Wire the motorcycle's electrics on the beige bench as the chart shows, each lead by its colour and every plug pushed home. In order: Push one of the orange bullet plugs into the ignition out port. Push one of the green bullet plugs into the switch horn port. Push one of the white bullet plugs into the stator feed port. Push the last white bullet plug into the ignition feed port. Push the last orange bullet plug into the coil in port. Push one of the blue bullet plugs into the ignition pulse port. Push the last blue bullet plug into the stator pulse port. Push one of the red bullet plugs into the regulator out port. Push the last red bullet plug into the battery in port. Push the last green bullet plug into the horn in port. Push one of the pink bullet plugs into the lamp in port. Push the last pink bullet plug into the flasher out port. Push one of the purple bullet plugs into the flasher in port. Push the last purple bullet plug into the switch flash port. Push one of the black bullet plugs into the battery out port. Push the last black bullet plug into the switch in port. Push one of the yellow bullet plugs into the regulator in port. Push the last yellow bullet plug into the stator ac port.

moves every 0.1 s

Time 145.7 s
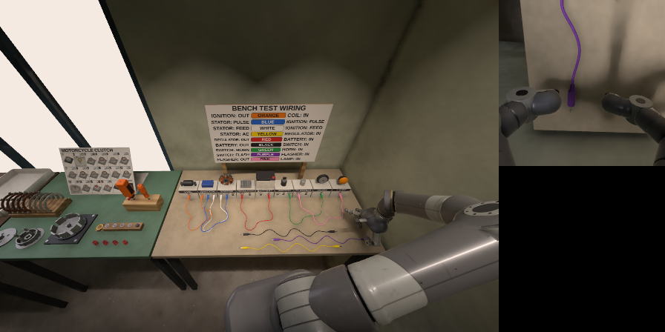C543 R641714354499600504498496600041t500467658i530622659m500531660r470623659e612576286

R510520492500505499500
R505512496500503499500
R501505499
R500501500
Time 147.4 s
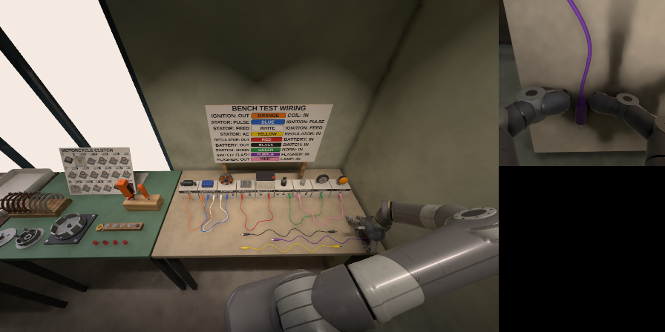C543 R644726352500600504502496600019t500476658i530621660m500518660r470622660e616584288

Rt500504500m500495500
Rt500504500m500495500
Rt500504500m500495500
Rt500504500m500495500
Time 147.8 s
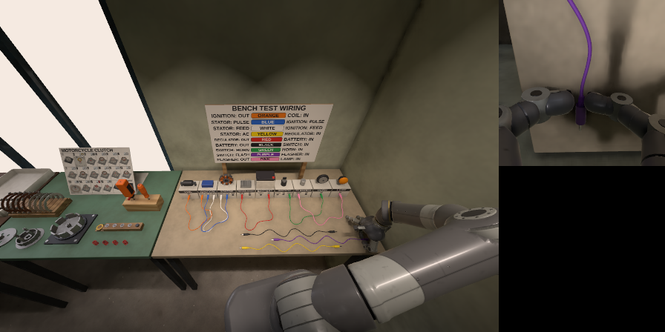C543 R644726352500600504502496600008t500480658i530621660m500512660r470622660e616584288

Rt500504500m500495500
Rt500505500m500495500
Rt500505500
Rt500500499m500499499
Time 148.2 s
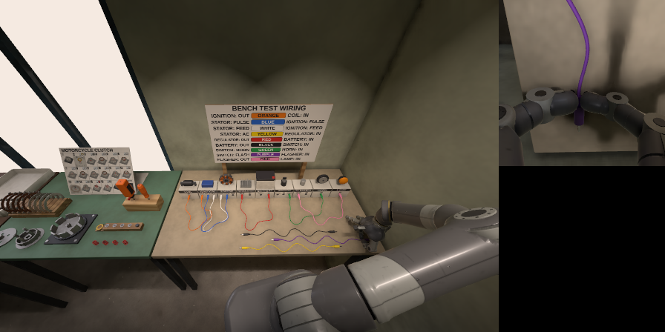C543 R644726352500600504502496600001t500484658i530621660m500508661r470622660e616584288

Rt500502498i500502498m500494496r500501499
R500498500i500501499
R500495500t500503499i500500499m500494497r500499500
R500490500t500503499i500500499
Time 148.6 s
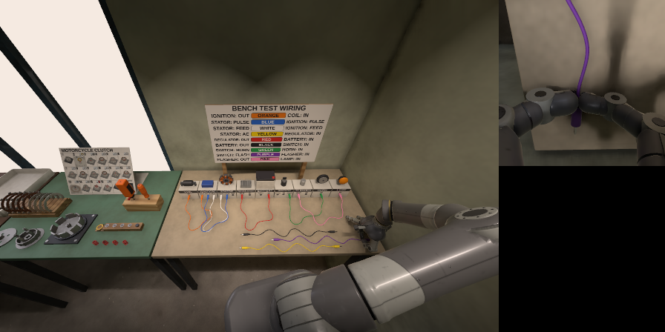C543 R644724352500600504502496600000t500484657i530618662m500506659r470619662e615583288

R499485501500499500500t500504499i500501499m500495498r500500499
R493477506501496500500t500504498i500502498m500494497r500502498e495487494
R486471512501492500500t500505498i500503498m500493497r500503498e493484494
R477471518501487501500i500502498m500492496e491483498
